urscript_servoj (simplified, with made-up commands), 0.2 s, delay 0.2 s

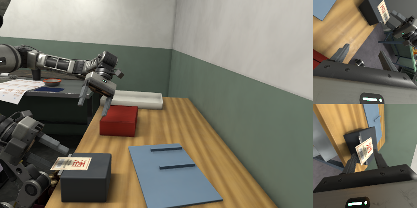R joints 103 69 -120 108 -143 23 -28, 569 -287 89, 82 25 -52, 50 14 85, 50. L joints 80 15 -62 66 -83 79 9, 546 -36 149, 0 -64 -77, -62 -60 51, 88. Torso joints 317. Base. Camera 893 -745 411, -16 94 -29, 98 18 7
right: servoj([1.7989, 1.2008, -2.0945, 1.8918, -2.5014, 0.4074, -0.4879])
right: rq_move(139)
left: servoj([1.3904, 0.2572, -1.0886, 1.1479, -1.4443, 1.3702, 0.1546])
left: rq_move(50)
set_torso([0.317])
set_base([0.000, 0.000, 0.0000])

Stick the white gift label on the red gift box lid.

right: servoj([1.7973, 1.1974, -2.0942, 1.8885, -2.5007, 0.4070, -0.4875])
right: rq_move(224)
left: servoj([1.3897, 0.2552, -1.0883, 1.1407, -1.4431, 1.3708, 0.1496])
